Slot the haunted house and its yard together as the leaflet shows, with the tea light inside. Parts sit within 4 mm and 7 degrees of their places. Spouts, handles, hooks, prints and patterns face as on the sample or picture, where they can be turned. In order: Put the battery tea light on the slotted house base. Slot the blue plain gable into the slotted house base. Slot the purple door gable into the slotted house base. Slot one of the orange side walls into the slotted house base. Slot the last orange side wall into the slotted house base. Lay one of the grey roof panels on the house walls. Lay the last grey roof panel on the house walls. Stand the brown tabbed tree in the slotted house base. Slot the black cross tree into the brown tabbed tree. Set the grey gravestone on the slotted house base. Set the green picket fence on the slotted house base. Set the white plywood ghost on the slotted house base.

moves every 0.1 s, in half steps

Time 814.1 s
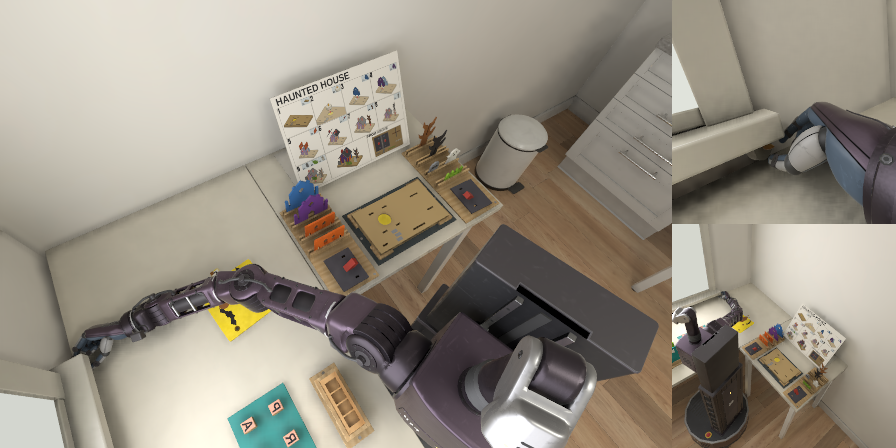C559 R362724286459543420410466528011t513523605i513555605m505537562r492534556l482533551e462689321

R498500488
R496498487
R498498490
R498498490
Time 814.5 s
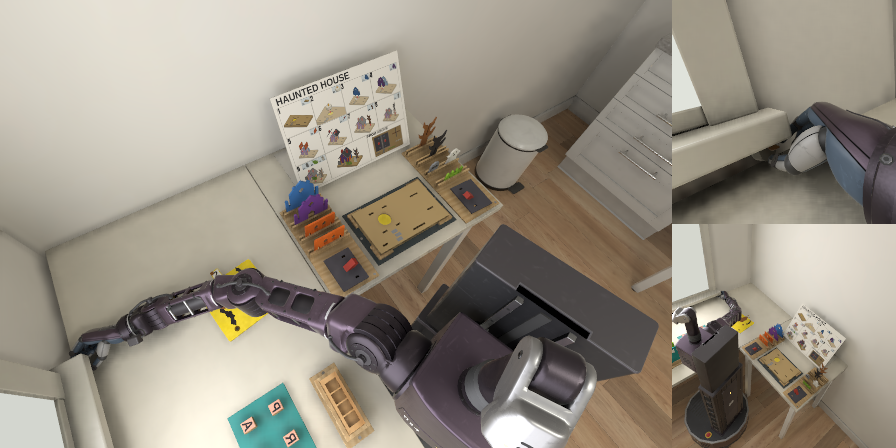C559 R361725284459543420410466528011t513523605i513555605m505537562r492534556l482533551e461690319

R500498490
R500498490
R500498490
hold
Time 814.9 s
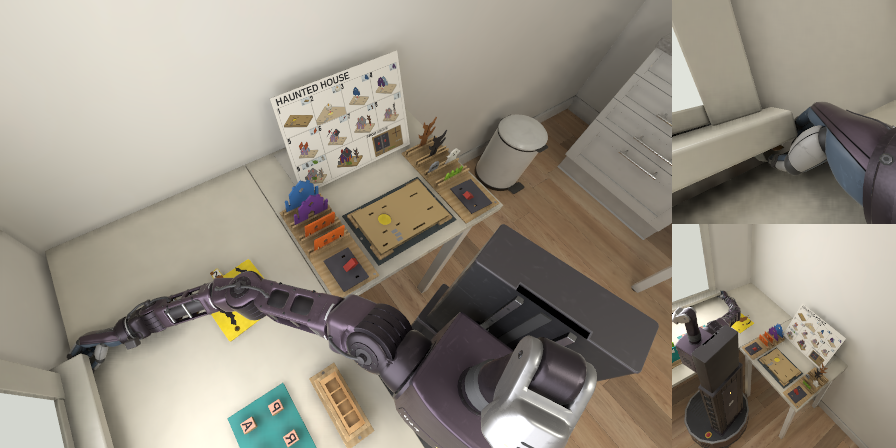C559 R360724282459543420410466528011t513523605i513555605m505537562r492534556l482533551e461690317

hold
hold
R504498499t500506500i500496500
R503496496
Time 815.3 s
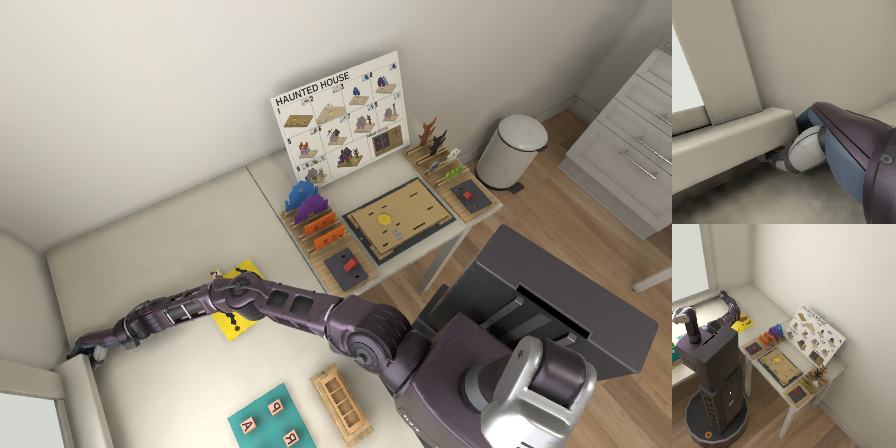C559 R360724282459543420410466528007t513525605i513554605m505536562r492534556l482533551e461690317

Rt500506500i501496500
Rt500506500i501496500
R504498499t500501499i500496500
Rt500500499i500496500
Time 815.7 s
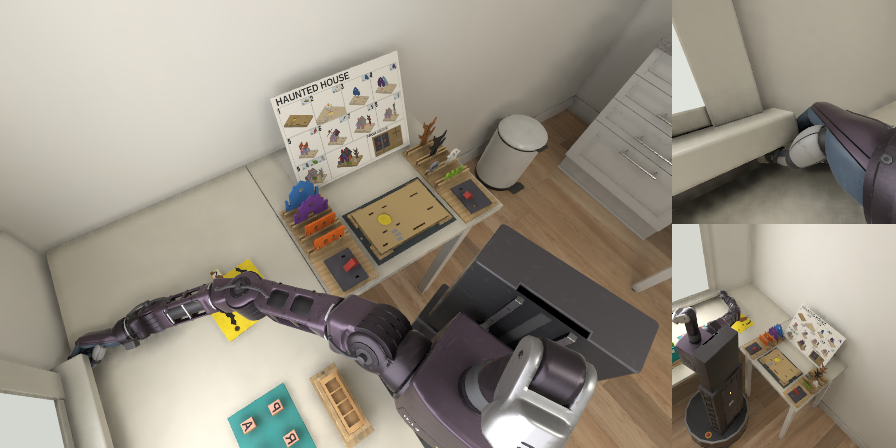C559 R360724282459543420410466528002t512529605i513549605m505536562r492534556l482533551e461690317

Ri500495500
hold
Rt501505499i501496498m500500499r500500499l500500499
Rm500500498r500500497l501500498
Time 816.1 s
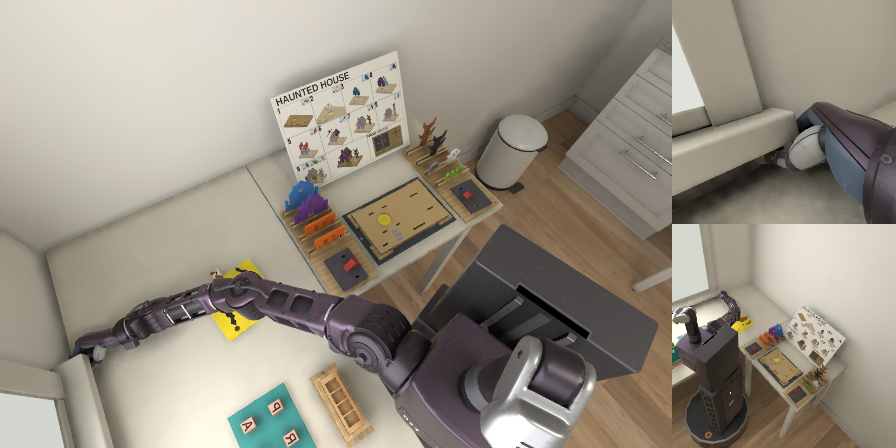C559 R360724282459543420410466528001t513528604i513547606m505536562r492534556l482533550e461690317

Rt501507499m500500497
Ri500497499l501500498
Rt500505499m500500497r500500498l500500498
Rt500504499
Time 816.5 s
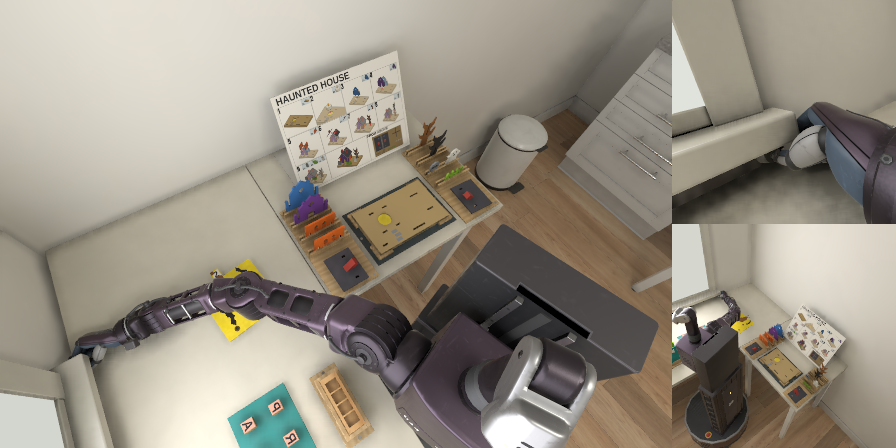C559 R360724282459543420410466528000t512530604i513547605m505537559r492534552l482533547e461690317

Ri501495499r500501498l500501499
hold
R504498501
R505496505
R507496507
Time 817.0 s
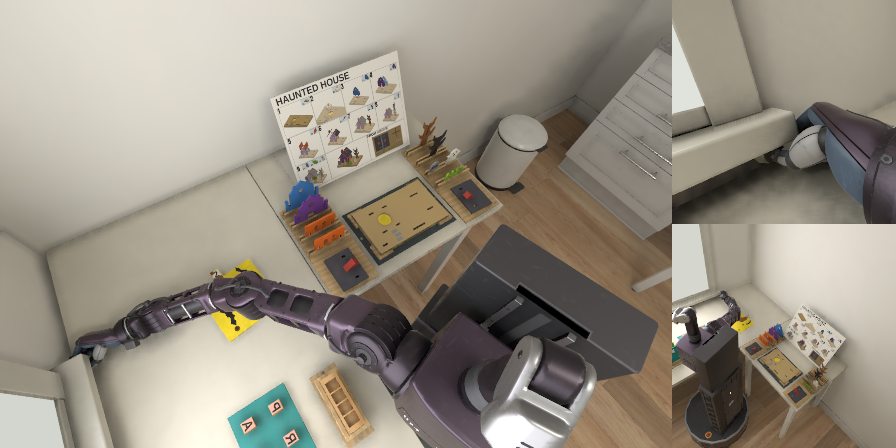C559 R361724282459543420410466528000t512530604i514547605m505537558r492535551l482534547e461690317

R510496512
R512498516
R515496522
R516496527
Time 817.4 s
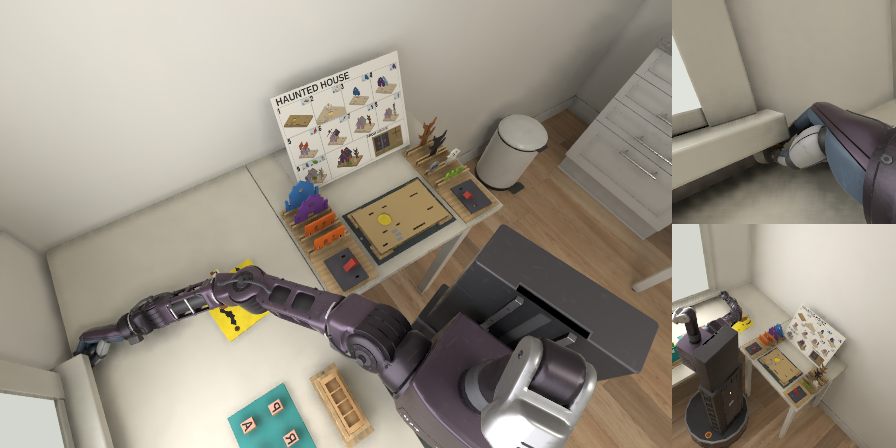C559 R362724285459543420410466528000t512530604i514547605m505537558r492535551l482534547e462689321

R521498534
R524498540
R528498545
R527498547
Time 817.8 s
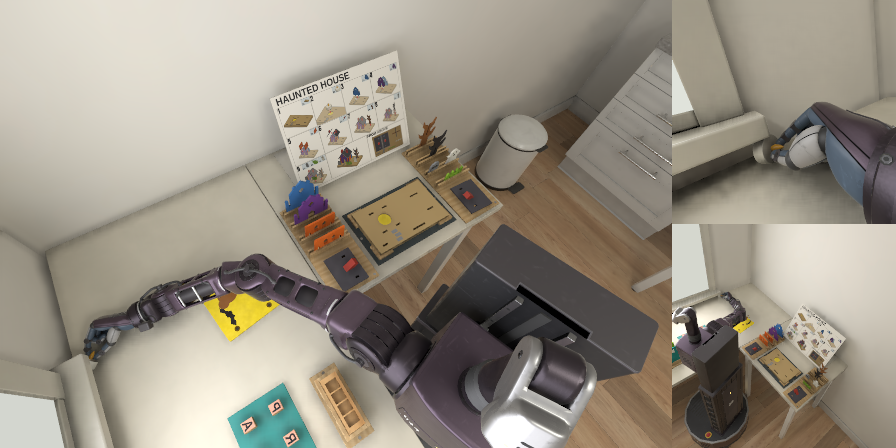C559 R365724292459543420410466528000t512530604i514547605m505537558r492535551l482534547e465688328

R527496547
R526496544
R523496536
R518498529
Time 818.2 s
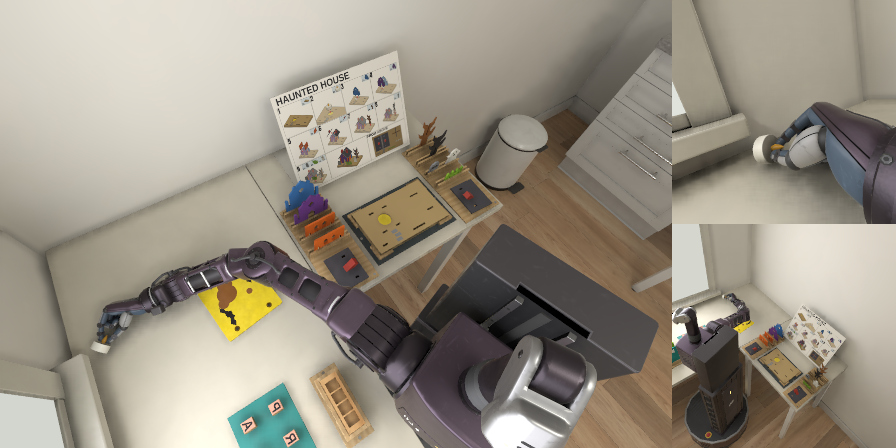C559 R370723302459543420410466528000t512530604i514547605m505537558r492535551l482534547e468684334

R513498518
Rt501505499i500496499l500500499
hold
hold
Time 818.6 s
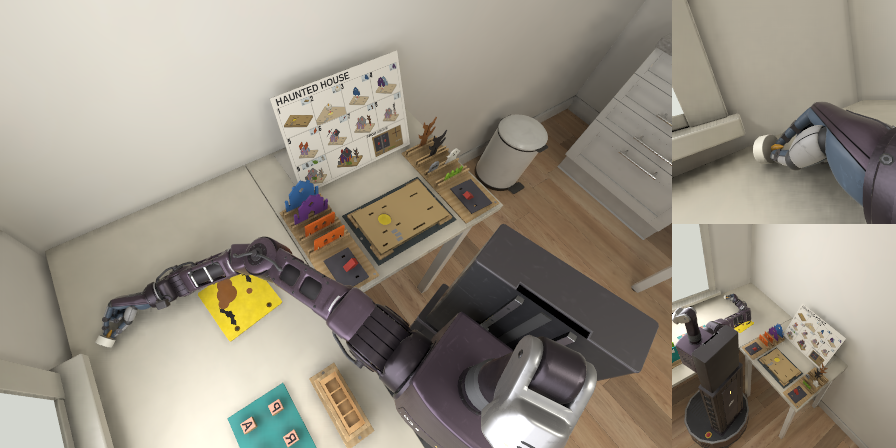C559 R372723304459543420410466528000t512530605i513547606m505537558r492535551l482534546e469683335

hold
R504496499504500499500
R509492495508500499500
R513490492515500496500
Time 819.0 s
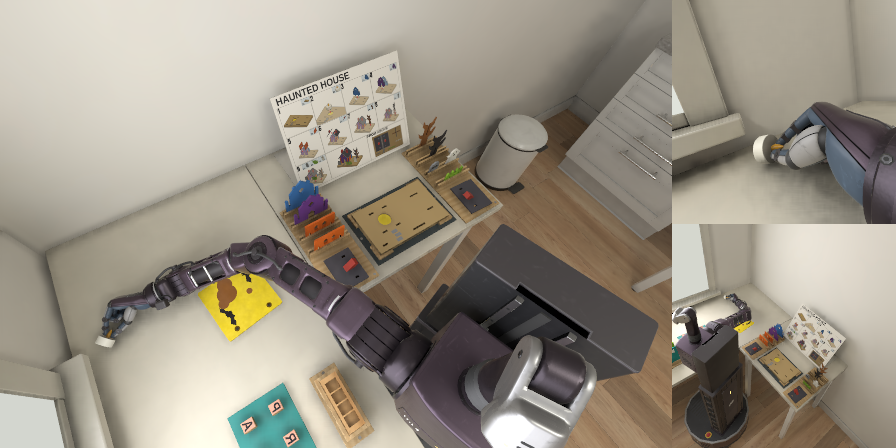C559 R372723304459545421410466527000t512530605i513548606m505537558r492535551l482534546e469682336

R519490485521498495500
R523488479529498492500
R526488474534498491500
R529488472538498490500
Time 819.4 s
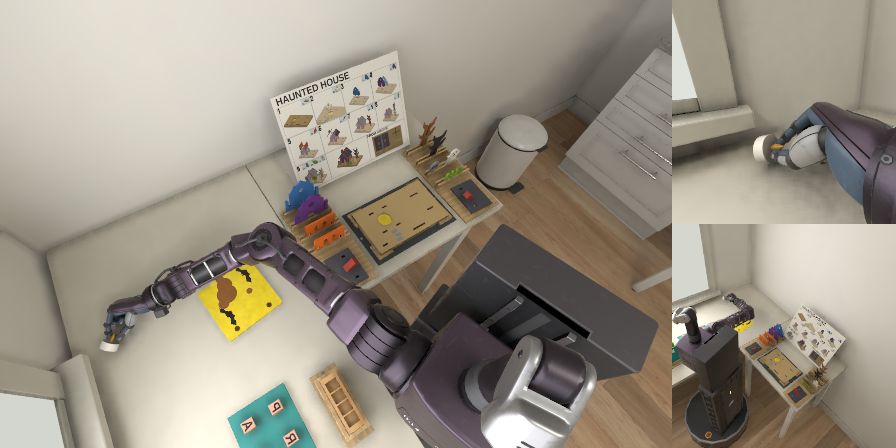C559 R376722301462561430408466520000t512530605i513548606m505537558r492535551l482534546e472676342

R529486470538498490500
R529486470538496490500t502505498i501495498m500500499
R529488470538496490500t502507498i501493498r500500499e511500510
R527490470540498490500t501508498i501492498m500500498l500500499e504506503
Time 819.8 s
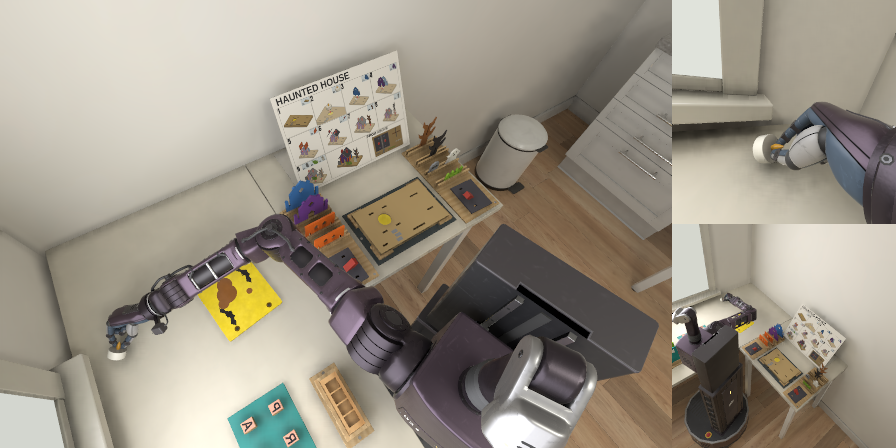C559 R381721297468577445406468511000t513530604i513547605m505537557r492535551l482534546e476675345

R527492468540498490500e497508495
R527494468540498490500r499501499
R527494468540498488500
R527496468538498488500
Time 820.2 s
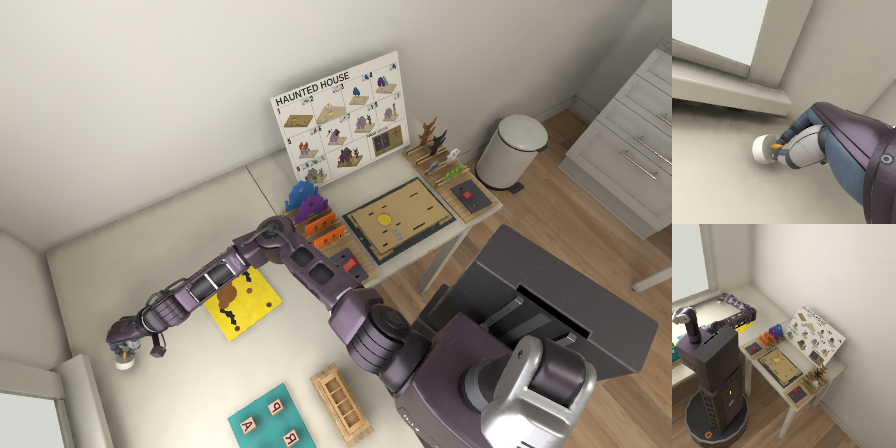C559 R387720291475592470403474501000t513531605i513547606m505537556r491535549l482534545e474675344

R527496466538498490500e473478480
R527498466538498490500
R527498466540498490500
R527500466540498488500
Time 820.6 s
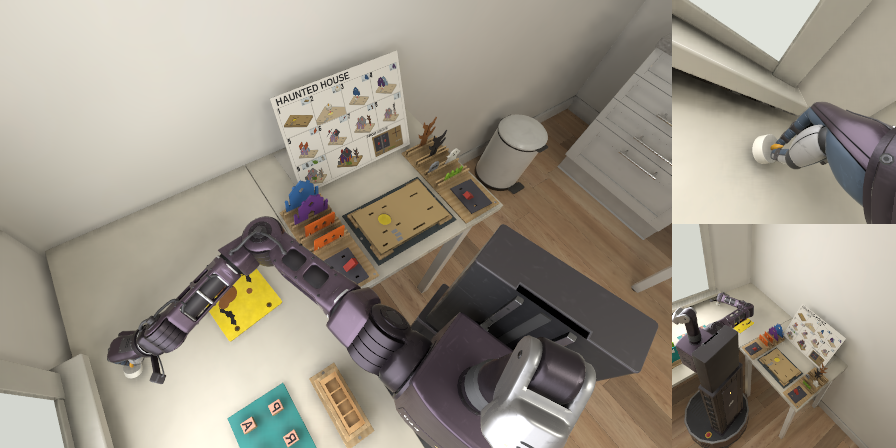C559 R392719286482598494402481494000t513531605i513547606m505537556r491535549l482534545e468669339

R527502466540498488500
R525504465538498490500
R527506468538498490500
R523504469534498491500e462434431
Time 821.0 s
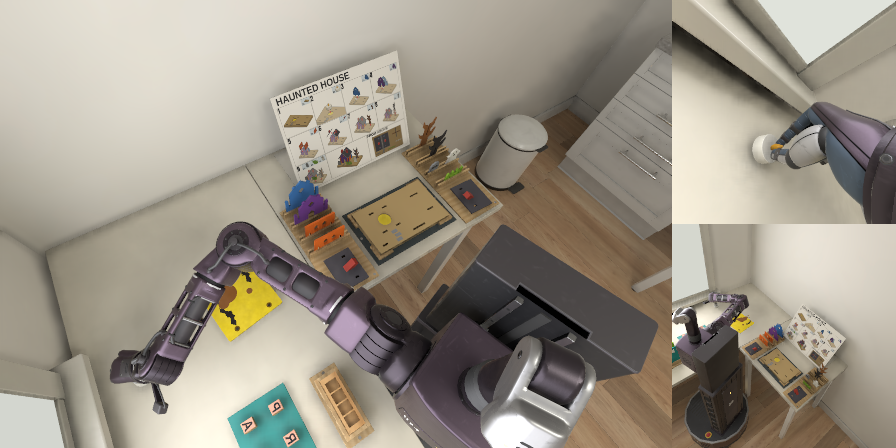C559 R397720280488597520401490489000t513531605i513547606m505537556r491535549l482534545e460658329

R520504475528498492500e469446437
R513500484519498495500e479460450
R511502492513500496500t500506498i501494498e489474468
Rt500505498i501495498
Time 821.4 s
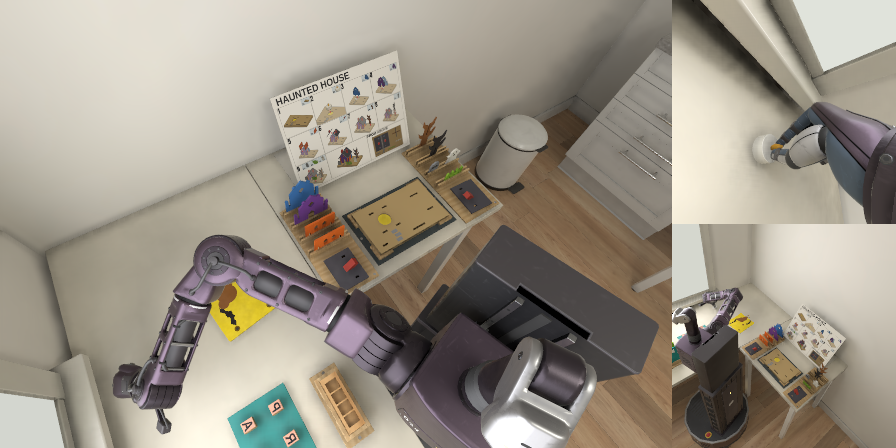C559 R400721277492594534401496487000t513531605i513547606m505537556r491535549l482534545e455649319

Rm500500501r500499501l500500501
hold
hold
hold
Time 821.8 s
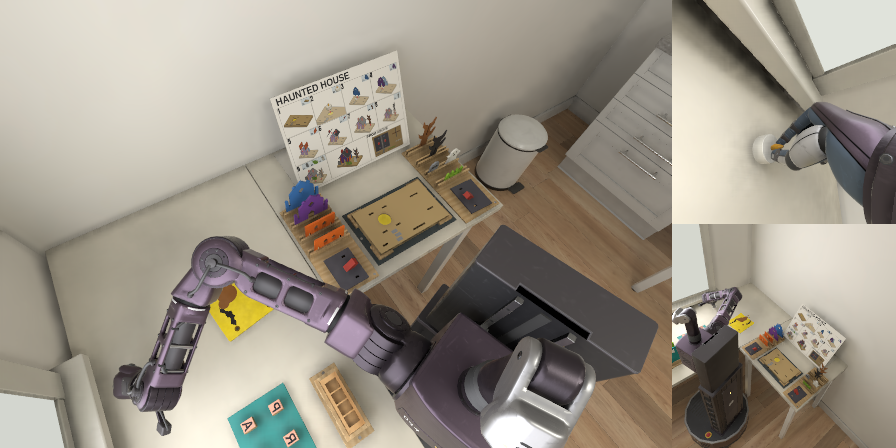C559 R400721277493593535401497488000t513530604i514547606m505537556r491535550l482534546e455648318

hold
R500498498
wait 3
R502502500
R502504500
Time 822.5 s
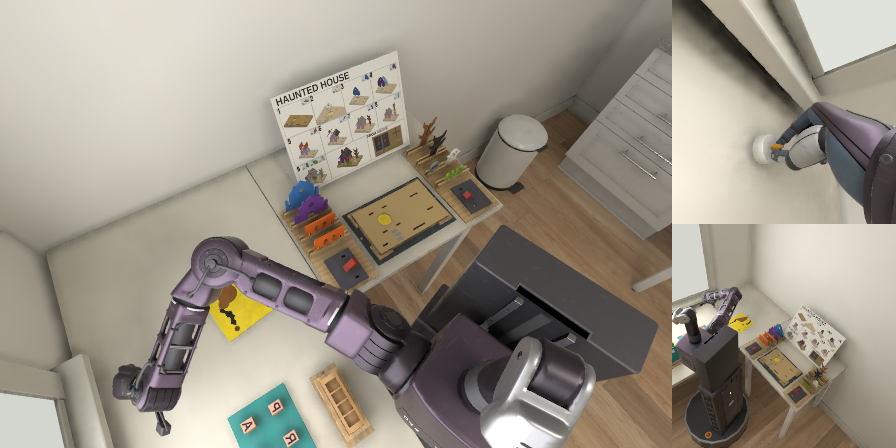C559 R400721277493593535401497488000t513530604i514547606m505537556r491535550l482534546e455648318

R502506500
R500504500
hold
hold
